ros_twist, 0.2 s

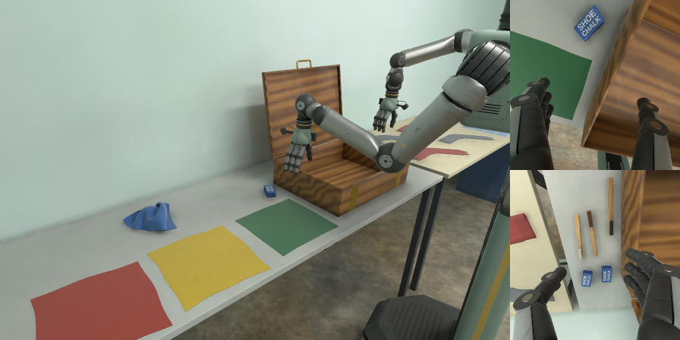R 454 -411 205, 0 1 -100, 29 96 1, 89, tips 0 -54 145, 23 53 146, 0 53 146, -23 53 146. L 601 189 168, 0 0 -100, 0 -100 0, 126, tips 0 76 145, 23 -74 147, 0 -74 147, -23 -74 147. Base. Camera 28 1307 684, 53 -75 -41, -81 -58 2

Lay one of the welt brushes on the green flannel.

right_twist: {linear: {x: -0.016, y: -0.065, z: -0.071}, angular: {x: -0.03, y: -0.02, z: -0.04}}
right_gripper: {position: 0.078}
right_thumb: {thumb_x: 0.000, thumb_y: 0.021, thumb_z: -0.001}
right_index: {index_x: 0.000, index_y: -0.015, index_z: 0.000}
right_middle: {middle_x: 0.000, middle_y: -0.015, middle_z: 0.000}
right_ring: {ring_x: 0.000, ring_y: -0.015, ring_z: 0.000}
left_twist: {linear: {x: 0.000, y: 0.000, z: 0.000}, angular: {x: 0.00, y: 0.00, z: 0.00}}
left_gripper: {position: 0.126}
left_thumb: {thumb_x: 0.000, thumb_y: 0.000, thumb_z: 0.000}
left_index: {index_x: 0.000, index_y: 0.000, index_z: 0.000}
left_middle: {middle_x: 0.000, middle_y: 0.000, middle_z: 0.000}
left_ring: {ring_x: 0.000, ring_y: 0.000, ring_z: 0.000}
cmd_vel: {linear: {x: 0.000, y: 0.000}, angular: {z: 0.00}}
